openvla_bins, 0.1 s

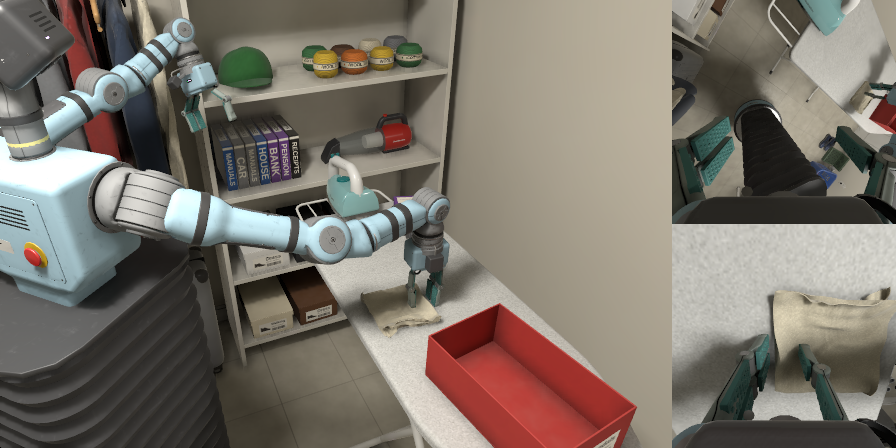R 192 162 1126, 2 86 51, -95 18 -26, 38. L -305 -250 1285, 31 90 30, 79 -7 -61, 120. Camera 1624, -3 -86 -52

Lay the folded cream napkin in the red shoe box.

126 128 128 127 125 131 64 128 128 128 128 128 128 255
